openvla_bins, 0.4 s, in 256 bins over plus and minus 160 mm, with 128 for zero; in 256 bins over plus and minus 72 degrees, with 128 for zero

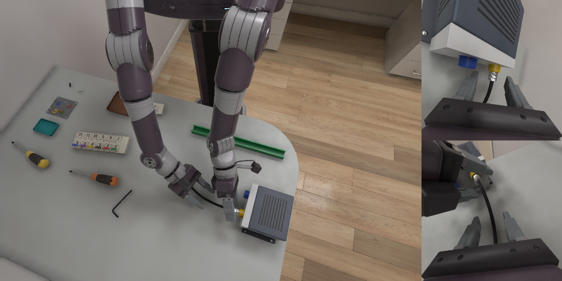R -18 189 686, 65 66 37, -58 75 -31, 51. L 68 214 645, 18 94 30, -26 34 -91, 58. Base. Camera 742, -5 -40 -91

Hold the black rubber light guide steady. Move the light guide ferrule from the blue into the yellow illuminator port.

99 96 104 128 128 128 220 120 83 107 128 128 128 230 128 128 128
